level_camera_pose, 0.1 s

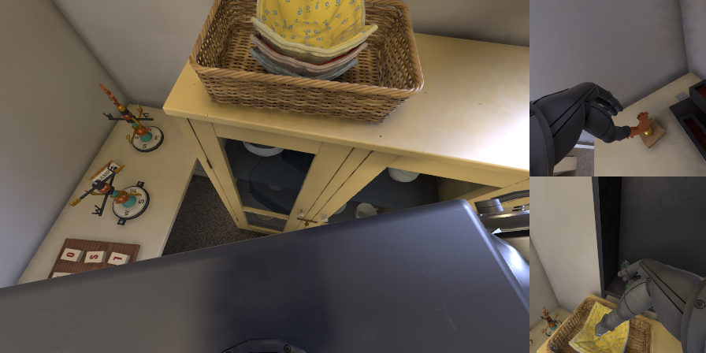R 121 -65 313, -64 74 20, 12 -16 98, 81, tips 13 -10 103, 18 89 104, 3 90 105, -11 90 102, -24 88 86. L -658 603 -310, -2 100 0, 2 0 100, 28, tips 13 -19 104, 17 -59 105, 3 -60 105, -11 -60 102, -23 -62 92. Base. Camera 750, 0 91 42, 100 0 0
R530484328436574520512484598081t500500500i500500500m500500500r500500500l500500500 L336651173498600500502500600028t500500500i500500500m500500500r500500500l500500500 B500500500

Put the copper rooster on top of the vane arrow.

L335655172497600500502500600028r500501500l500501500
